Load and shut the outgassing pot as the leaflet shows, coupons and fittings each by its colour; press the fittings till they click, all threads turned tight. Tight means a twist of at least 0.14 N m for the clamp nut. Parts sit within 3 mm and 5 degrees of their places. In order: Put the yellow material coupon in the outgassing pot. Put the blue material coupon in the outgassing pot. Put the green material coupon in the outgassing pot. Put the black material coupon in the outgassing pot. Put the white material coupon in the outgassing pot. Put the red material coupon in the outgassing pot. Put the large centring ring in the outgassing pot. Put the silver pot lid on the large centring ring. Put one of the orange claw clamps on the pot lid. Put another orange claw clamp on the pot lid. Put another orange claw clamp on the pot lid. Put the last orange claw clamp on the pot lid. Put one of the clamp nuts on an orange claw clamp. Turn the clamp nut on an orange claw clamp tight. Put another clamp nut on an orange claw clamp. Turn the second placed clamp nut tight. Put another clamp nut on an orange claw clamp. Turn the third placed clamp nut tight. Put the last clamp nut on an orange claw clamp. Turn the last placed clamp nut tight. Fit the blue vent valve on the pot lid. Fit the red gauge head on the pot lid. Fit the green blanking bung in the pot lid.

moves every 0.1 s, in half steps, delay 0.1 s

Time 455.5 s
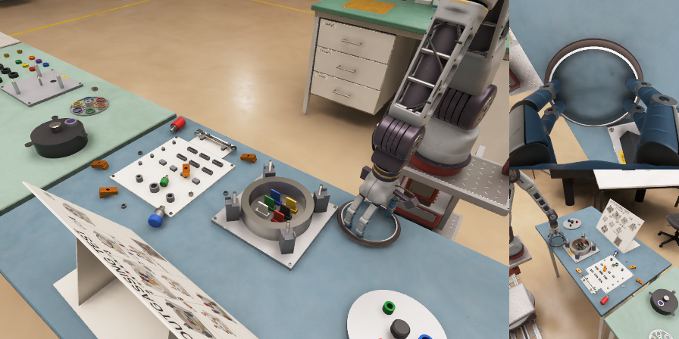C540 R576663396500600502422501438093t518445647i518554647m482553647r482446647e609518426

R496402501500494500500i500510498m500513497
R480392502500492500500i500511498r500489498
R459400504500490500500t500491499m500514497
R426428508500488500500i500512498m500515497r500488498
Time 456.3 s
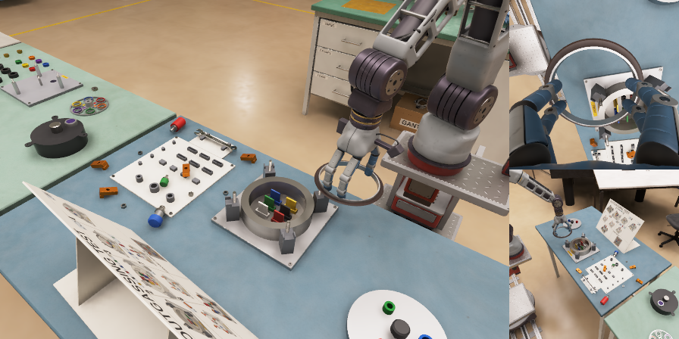C540 R554633398500600501431501428093t518445647i518554647m482554647r482446647e616513439

R381520512499488502500t501488498m500518496
R387524512501490503500i500514497r500485497
R400526510501490503500t501487498i500515497m500519496r500484497
R431536505t500486498
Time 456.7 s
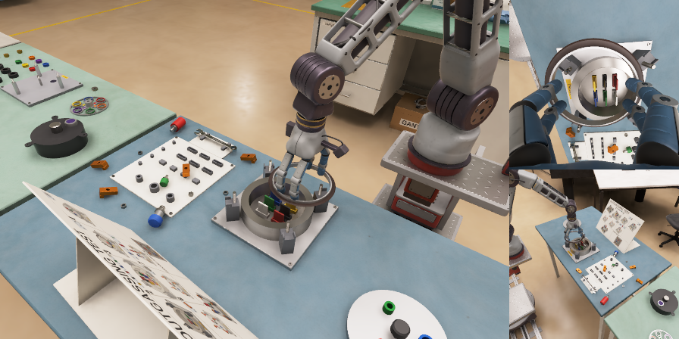C540 R529637400500600502438502422093t518445647i518555647m482554647r482446647e597520434

R465542504499498502500i500516497m500520496r500483496
R487528502499498502500m500521496
Rt501486498i500517497r500482496
Rm500522495
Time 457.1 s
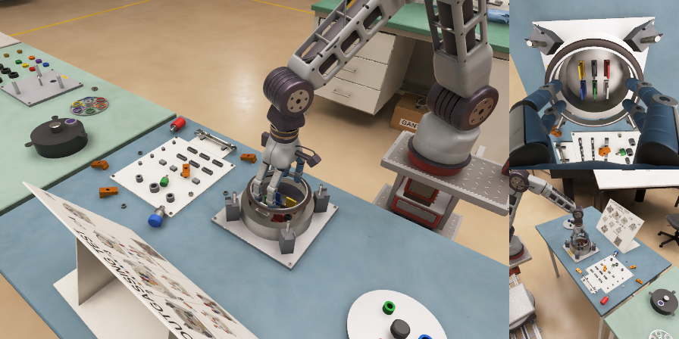C540 R519645401500600502441501420093t518445647i518554647m482554647r482446647e587526432

Rt501485497r500481496
R500502500i500518496m500523495
R500512500t501484496m500523494r500480495
R500522500i500519495m500524494
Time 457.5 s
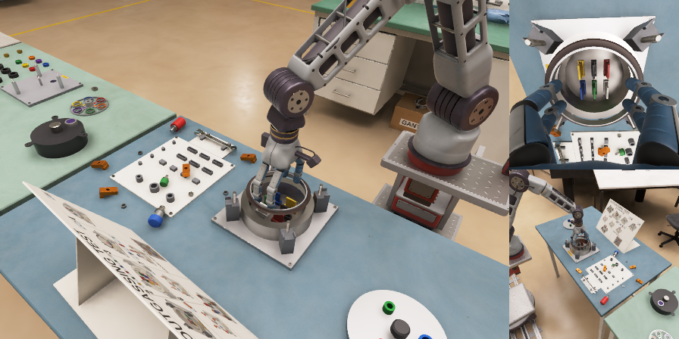C540 R518645401500600501441501420093t518445647i518554647m482554647r482446647e588526432

R500526500t501483496r500479495
R500524500i500520495m500525493
R500518500m500526493r500478495
R500512500i500521494r500478494
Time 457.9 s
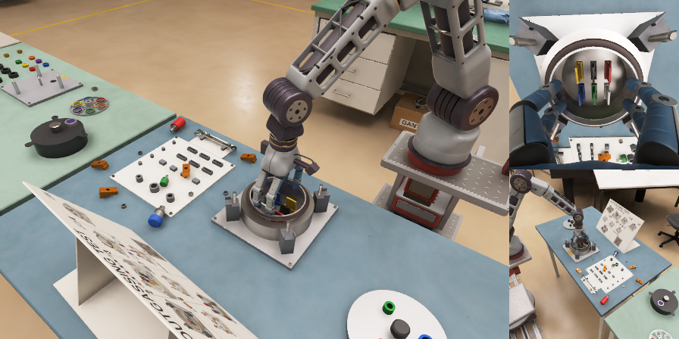C540 R518650401500600501441501420093t518445647i518554647m482554647r482446647e585528431

R500508500m500527492r500477494
R500506500t501482496
Ri500522494m500528492r500476494
Rm500528491
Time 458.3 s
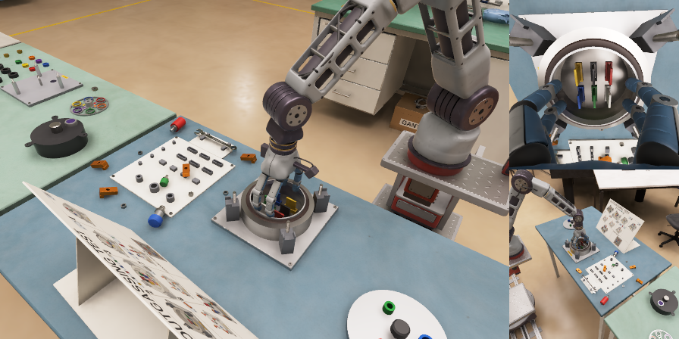C540 R518652401500600501441501420093t518445647i518554647m482554647r482446647e584528430

Ri500523494m500529491r500475493
hold
Rt501492499i500510498m500514497r500488498
Rt500499500i500503499m500505499r500496499
Rt500503500i500495500m500496500r500504500
Rt500508500i500488500m500489500r500511500
Rt500511500i500484500m500484500r500516500
Rt500510500i500486500m500485500r500514500
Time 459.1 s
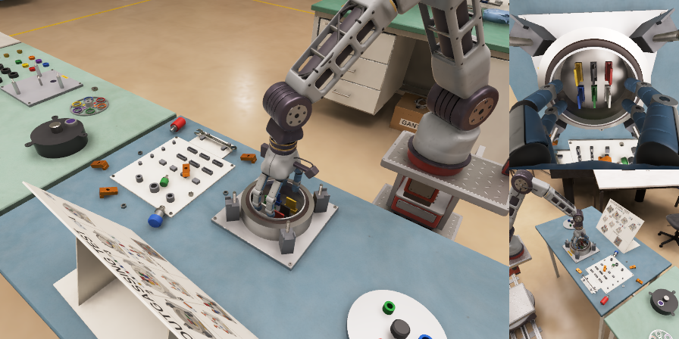C540 R518652401500600501441501420086t518448647i518550647m482550647r482449647e584528430

Rt500497500i500507500m500506500r500494500
Rt500493500i500511500
hold
hold
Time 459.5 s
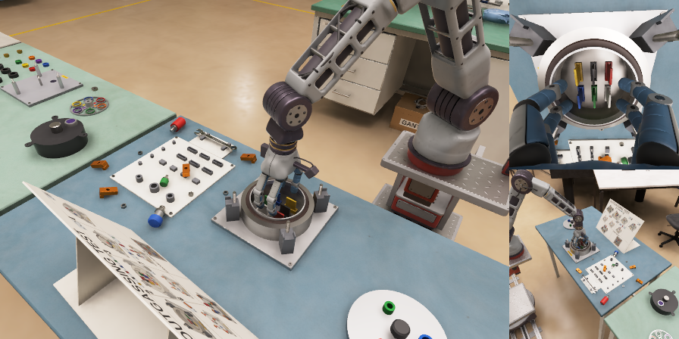C540 R518652401500600501441501420079t518451647i518547647m482546647r482453647e584528430

R501474498
R504448493t500504500i500498500m500499500r500501500
R523434467500504500500t500508500i500495500m500495500r500504500
R543440438500508500500t500511500i500491500m500492500r500508500
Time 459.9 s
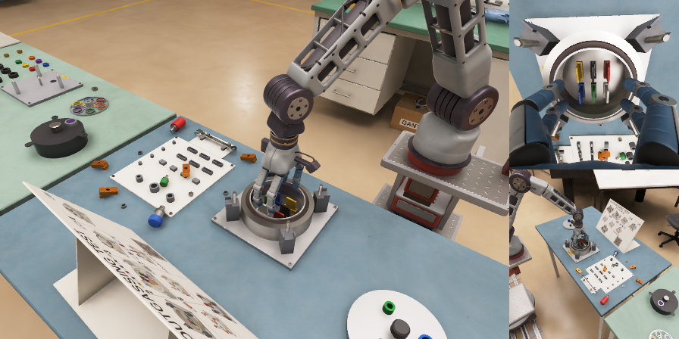C540 R519646400499600501441501420085t518450647i518551647m482550647r482449647e587526431

R559460414500508500500t500510500i500489500m500490500r500510500
R568486400501510498500i500489500m500489500r500511500
R571500395501512498500t500504500i500489500m500488500r500511500
R573502395498514499500t500506500i500488500m500488500r500512500
